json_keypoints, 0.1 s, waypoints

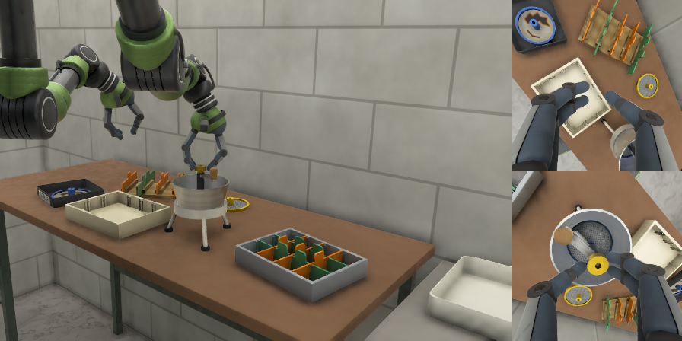R 486 238 199, -13 9 -99, -82 55 16, 29, tips 0 -24 145, 12 22 147, -12 23 146. L 390 505 253, 29 25 -92, 92 -36 19, 22, tips 0 20 145, 12 -19 147, -12 -19 147. Base. Camera -125 -812 497, 58 77 -25, 80 -59 3
{"right": {"points": [501.6, 227.9, 317.3, 506.2, 225.0, 194.9, 465.9, 251.9, 202.6], "thumb": [0.0, -23.8, 145.2], "index": [11.5, 22.1, 146.6], "middle": [-11.5, 22.5, 146.3]}, "left": {"points": [355.6, 474.4, 363.5, 409.1, 497.3, 256.5, 370.7, 512.3, 248.7], "thumb": [0.0, 20.2, 145.1], "index": [11.5, -18.9, 146.6], "middle": [-11.5, -18.6, 147.0]}, "base": [0.0, 0.0, 0.000]}

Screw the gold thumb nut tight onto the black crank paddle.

{"right": {"points": [500.9, 227.3, 315.0, 502.5, 225.5, 193.1, 469.3, 251.4, 199.8], "thumb": [0.0, -19.5, 144.2], "index": [11.5, 18.8, 145.8], "middle": [-11.5, 19.5, 145.3]}, "left": {"points": [355.4, 474.5, 363.7, 408.6, 497.4, 256.7, 370.7, 512.2, 249.0], "thumb": [0.0, 20.3, 145.1], "index": [11.5, -19.0, 146.6], "middle": [-11.5, -19.2, 146.9]}, "base": [-0.5, -0.2, 0.000]}
